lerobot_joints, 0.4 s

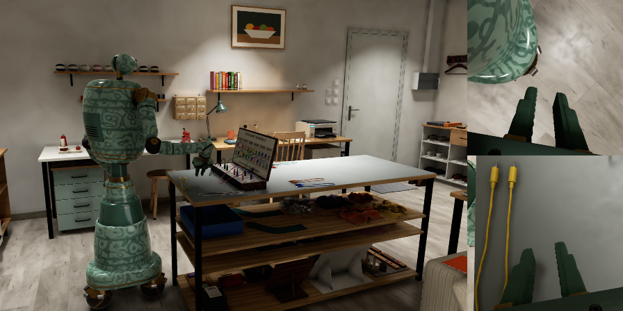R joints -25 31 42 95 111 -116 122, 215 -485 865, 20 49 -85, 92 -39 0, 24. L joints -13 10 -16 59 27 -60 27, 105 259 554, -19 0 -98, -1 100 0, 20. Torso joints 420. Base. Camera -1311 -1936 1404, 77 60 -20, 62 -79 1
{"right_j1.pos": -25.2, "right_j2.pos": 30.8, "right_j3.pos": 41.8, "right_j4.pos": 95.0, "right_j5.pos": 111.5, "right_j6.pos": -116.4, "right_j7.pos": 121.6, "right_grip.pos": 21, "left_j1.pos": -12.8, "left_j2.pos": 10.4, "left_j3.pos": -15.8, "left_j4.pos": 59.0, "left_j5.pos": 26.9, "left_j6.pos": -60.0, "left_j7.pos": 26.6, "left_grip.pos": 18, "t1.pos": 419.6, "forward.pos": 0.0, "left.pos": 0.0, "turn_left.pos": 0.0}

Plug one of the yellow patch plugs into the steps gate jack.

{"right_j1.pos": -29.9, "right_j2.pos": 12.7, "right_j3.pos": 46.0, "right_j4.pos": 103.1, "right_j5.pos": 115.7, "right_j6.pos": -109.0, "right_j7.pos": 120.9, "right_grip.pos": 21, "left_j1.pos": -12.5, "left_j2.pos": 10.3, "left_j3.pos": -15.9, "left_j4.pos": 58.5, "left_j5.pos": 26.9, "left_j6.pos": -59.7, "left_j7.pos": 26.5, "left_grip.pos": 18, "t1.pos": 420.6, "forward.pos": 0.0, "left.pos": 0.0, "turn_left.pos": 0.0}
